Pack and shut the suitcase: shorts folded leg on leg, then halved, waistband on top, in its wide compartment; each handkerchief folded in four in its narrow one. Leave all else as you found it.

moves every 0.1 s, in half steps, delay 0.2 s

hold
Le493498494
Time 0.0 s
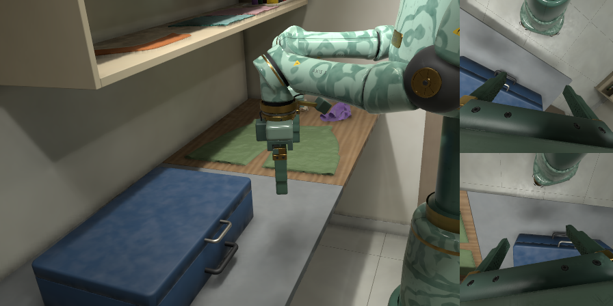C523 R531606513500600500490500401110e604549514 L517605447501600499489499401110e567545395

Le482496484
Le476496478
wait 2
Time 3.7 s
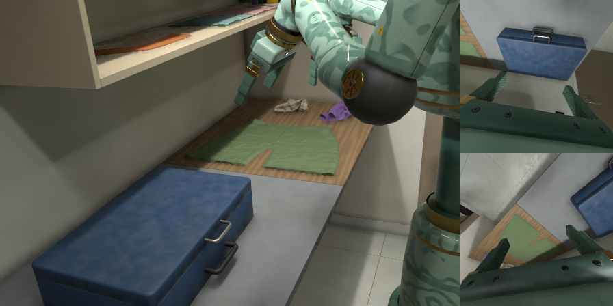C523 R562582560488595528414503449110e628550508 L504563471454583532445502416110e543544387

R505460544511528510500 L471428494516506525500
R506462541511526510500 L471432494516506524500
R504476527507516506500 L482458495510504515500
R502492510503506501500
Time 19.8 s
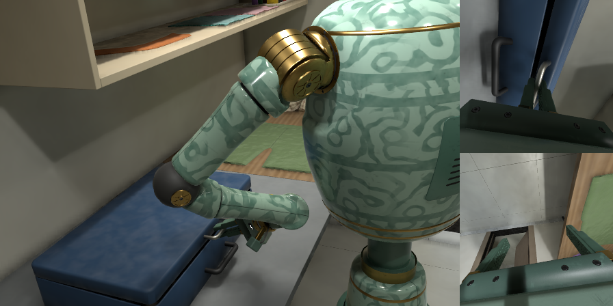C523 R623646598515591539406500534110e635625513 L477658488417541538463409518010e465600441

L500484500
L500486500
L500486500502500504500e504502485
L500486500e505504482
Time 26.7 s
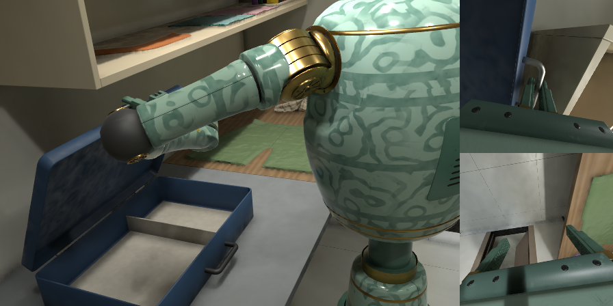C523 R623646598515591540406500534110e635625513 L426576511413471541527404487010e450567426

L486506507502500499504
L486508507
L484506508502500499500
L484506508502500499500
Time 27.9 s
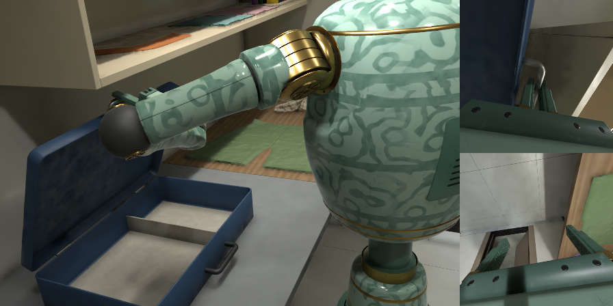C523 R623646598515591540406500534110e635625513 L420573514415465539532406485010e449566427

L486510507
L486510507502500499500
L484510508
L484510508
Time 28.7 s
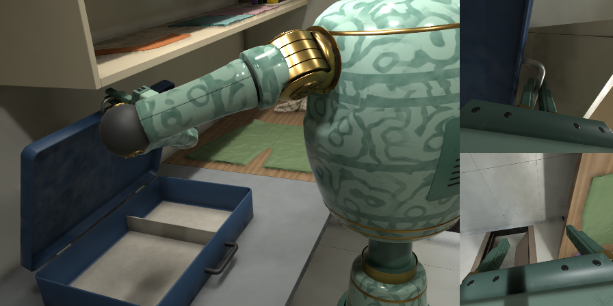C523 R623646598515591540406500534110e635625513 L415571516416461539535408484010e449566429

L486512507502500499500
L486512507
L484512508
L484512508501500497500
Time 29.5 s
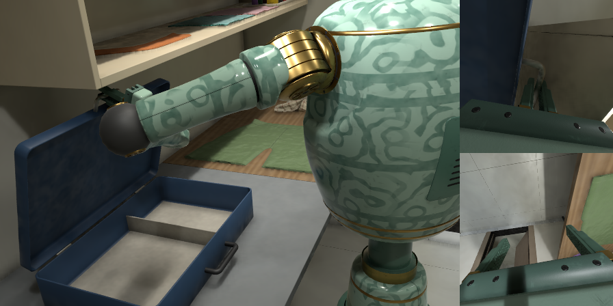C523 R623646598514591540406500534110e635625513 L411569518417458538538409483010e448566430

L484514508501500497500
L484514508
L486514507
L486516507
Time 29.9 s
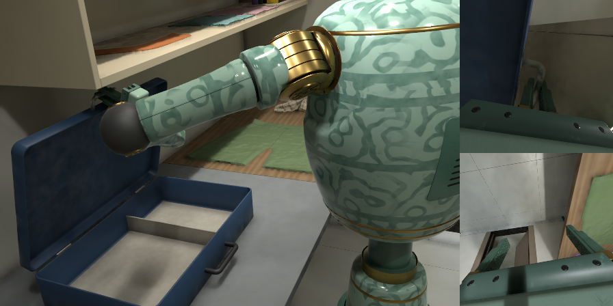C523 R623646598514591540406500534110e635625513 L409569519418457538539410482010e448566431

L484516508
L484516508
L486516507501500497500
L486516507
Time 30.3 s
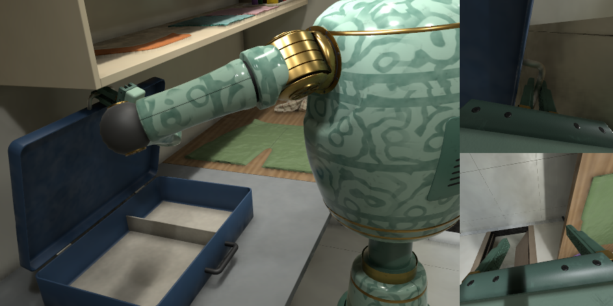C523 R623646598514591540406500534110e635625513 L407568520418457538539410482010e448566432

L485516510
L485516510
L486518509
L486518509
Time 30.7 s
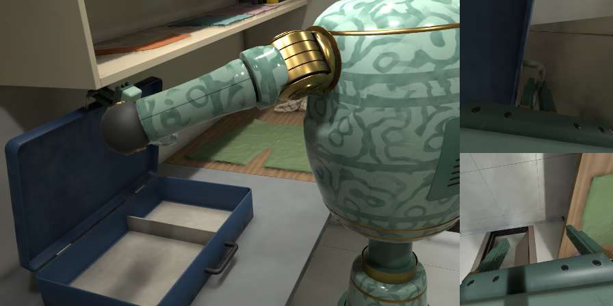C523 R623646598514591540406500534110e635625513 L404567521418456538540410482010e448566433

L486518509501502497500
L486518509
L486518509
L486520509
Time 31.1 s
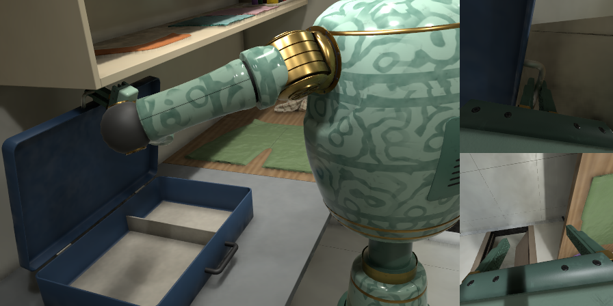C523 R623646598514591540406500534110e635625513 L402567522419455538541411481010e448566434

L486520509
L485520510
L485520510
L486520509
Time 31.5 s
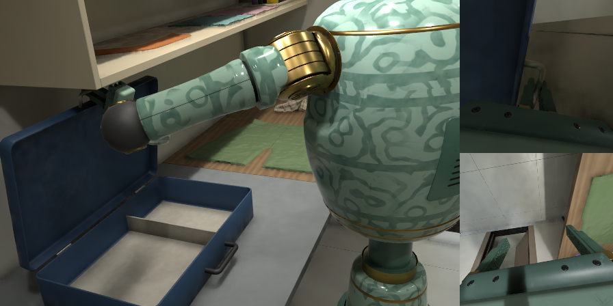C523 R623646598514591540406500534110e635625513 L400567523419455538541411481010e448566435

L486520509
L486520509501500497500
L486522509
L486522509
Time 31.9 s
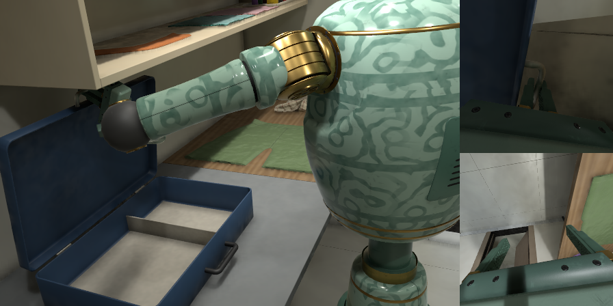C523 R623646598514591540406500534110e635625513 L397566524419454537542411481010e448567436

L486522509
L498500501500500500500
hold
hold
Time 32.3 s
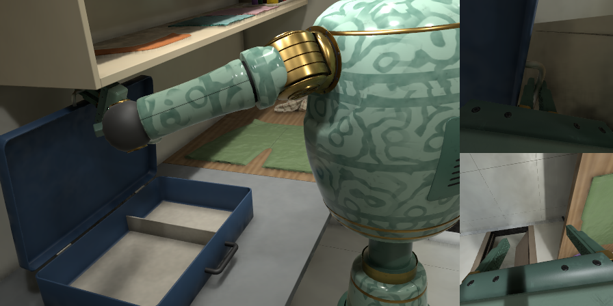C523 R623646598515591539406500534110e635625513 L396566525419454537542411482010e447567437

hold
hold
hold
L500502500
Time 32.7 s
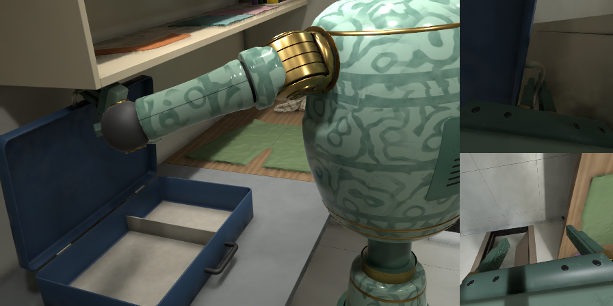C523 R623646598515591539406500534110e635625513 L396566524419454537542411482010e447567436

L496502502
L491502504
L487502506
L486502504503502496500
L488502503
L488502503
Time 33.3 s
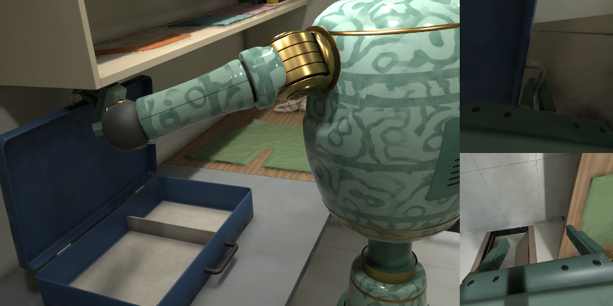C523 R623646598515591539406500534110e635625513 L394566525419454538542411481010e447567437

L489502505
L487502506
L487502506
L488504503
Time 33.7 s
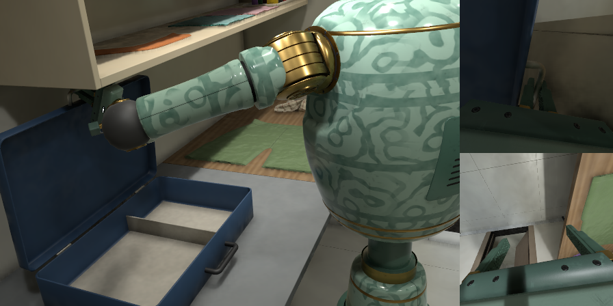C523 R623646598515591539406500534110e635625513 L392566526419455538541411481010e447567438

L488504503
L488504503501500497500
L487504506
L487504506
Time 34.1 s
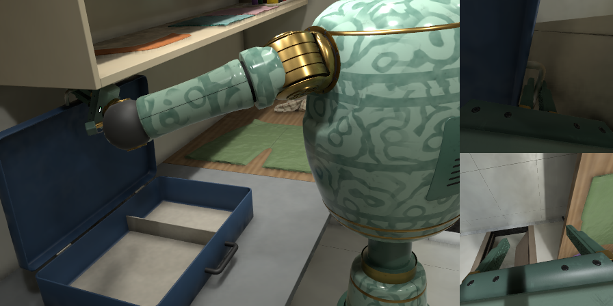C523 R623646598515591539406500534110e635625513 L390566527419455538541411481010e447567439

L489504505
L489504505
L489504505
L489504505
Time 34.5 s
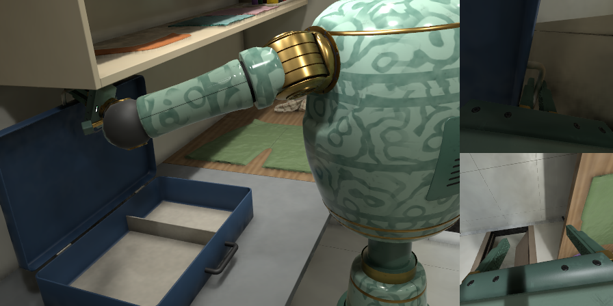C523 R623646598515591539406500534110e635625513 L387566528419455538541411481010e447567441

L489504505
L489506505501500497500
L489506505
L489506505501500497500
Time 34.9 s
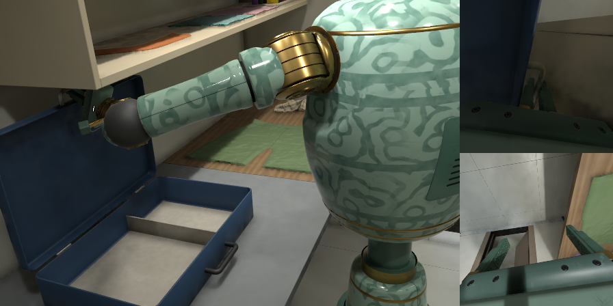C523 R623646598515591539406500534110e635625513 L385566529419456538540410482010e447567442

L487506506500500496500
L487506506
L489506505503500496500
L489506505503500496500
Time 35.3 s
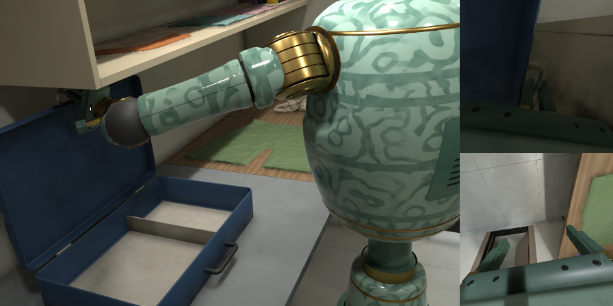C523 R623646598515591539406500534110e635625513 L382566531418458539539409483010e447567443

L489508505502500495500
L489508505
L489508505501500497500
L489508505500500496500
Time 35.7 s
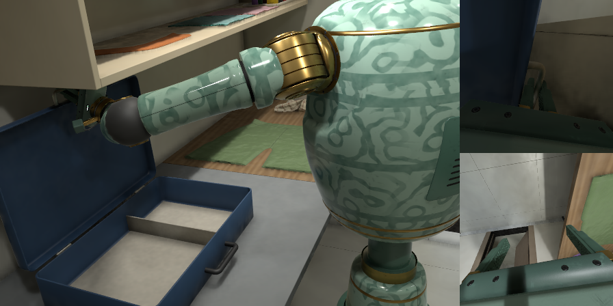C523 R623646598515591539406500534110e635625513 L380566531417459539537409483010e447567445

L489508505
L489508505
L489508505501502497500
L489508505502502495500
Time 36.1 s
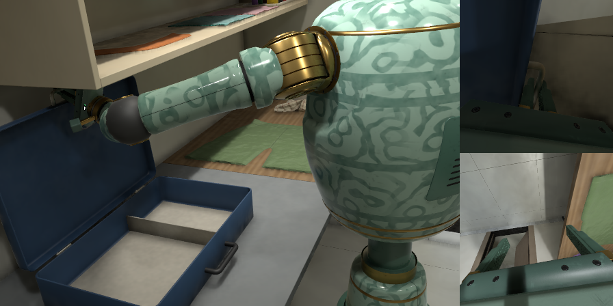C523 R623646598515591539406500534110e635625513 L378567532417461539536408484010e447567446

L489508505
L491508504500500496500
L491510504
L490510507
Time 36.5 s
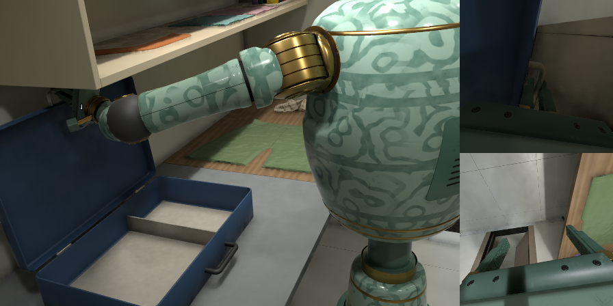C523 R623646598515591539406500534110e635625513 L376567533416463539534407485010e447567448

L498498501500500500500
L504498498
hold
hold
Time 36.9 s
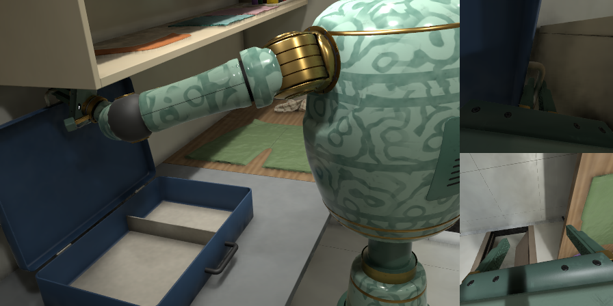C523 R623646598515591539406500534110e635625513 L374567534415464539533407486010e447567448

hold
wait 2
L500498500
L495500503504502498500
L491502504503502496500
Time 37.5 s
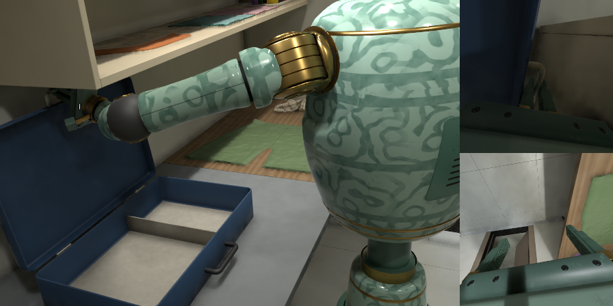C523 R623646598515591539406500534110e635625513 L374567534415464539533407486010e447567448

L489502505503502496500
L489502505503502496500
L491502504503502496500
L491502504503502496500
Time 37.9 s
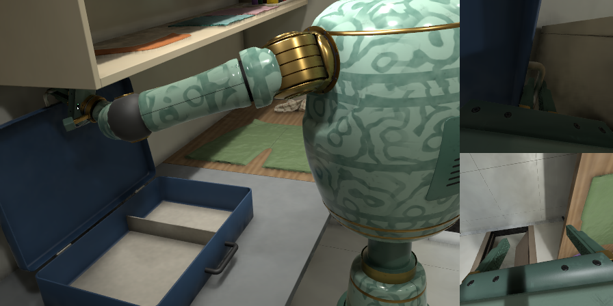C523 R623646598515591539406500534110e635625513 L372568535415466540531406486010e447567450

L491502504502500495500
L491502504
L489502505503502496500
L489502505501502497500
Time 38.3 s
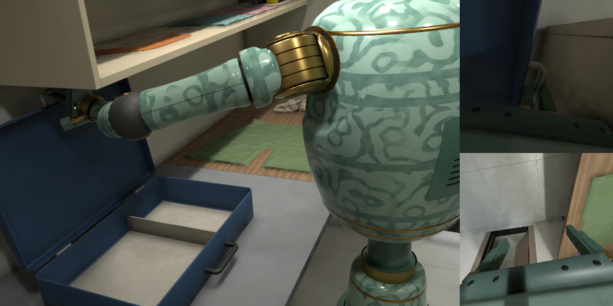C523 R623646598515591539406500534110e635625513 L370569536414469540529405487010e447566451

L491502504501500497500
L491502504501500497500
L491502504501500497500
L491502504501500497500
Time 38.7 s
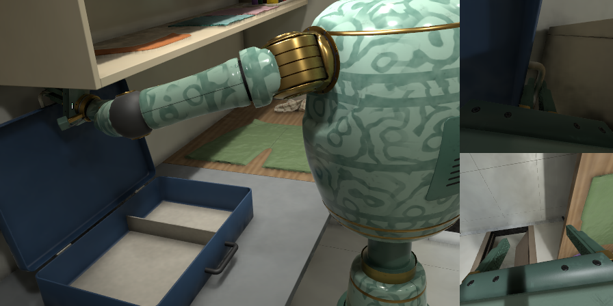C523 R623646598515591539406500534110e635625513 L368569537414470541527404488010e447566453

L491502504503500496500
L491504504503500496500
L489504505503500496500
L489504505501500497500
